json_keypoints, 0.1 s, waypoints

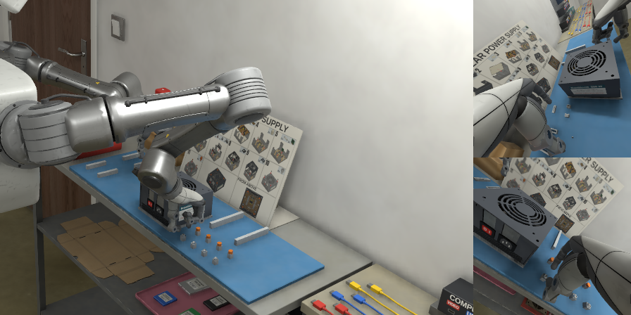R 513 -135 50, 0 0 -100, 100 -2 0, 9, tips 17 33 122, 18 68 124, 7 47 80, -11 44 71. L 638 166 109, 0 0 -100, -63 78 0, 54, tips 11 -3 134, 16 -99 135, 7 -47 80, -11 -44 71. Base. Camera -435 -1270 922, 64 65 -41, 74 -67 9
{"right": {"points": [512.3, -134.5, 170.1, 498.2, -134.4, 50.1, 526.9, -134.9, 50.1], "thumb": [16.7, 32.8, 122.5], "index": [18.0, 68.3, 124.1], "middle": [7.1, 47.2, 80.0], "ring": [-10.6, 43.7, 71.3]}, "left": {"points": [638.6, 166.4, 228.6, 615.1, 195.0, 108.7, 661.8, 137.7, 108.6], "thumb": [10.8, -2.8, 133.9], "index": [16.5, -98.7, 135.0], "middle": [6.9, -47.1, 79.8], "ring": [-10.7, -43.8, 71.3]}, "base": [0.0, 0.0, 0.000]}

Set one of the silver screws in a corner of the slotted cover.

{"right": {"points": [514.2, -133.8, 152.1, 499.6, -133.0, 32.2, 528.2, -133.4, 32.1], "thumb": [16.1, 33.3, 121.5], "index": [17.5, 68.4, 124.1], "middle": [7.0, 47.2, 80.1], "ring": [-10.6, 43.7, 71.4]}, "left": {"points": [639.4, 167.3, 229.3, 615.3, 194.8, 109.3, 661.9, 139.0, 109.2], "thumb": [11.2, -3.1, 133.4], "index": [16.5, -98.9, 135.0], "middle": [6.9, -47.1, 79.7], "ring": [-10.7, -43.8, 70.5]}, "base": [-0.3, 0.0, 0.000]}
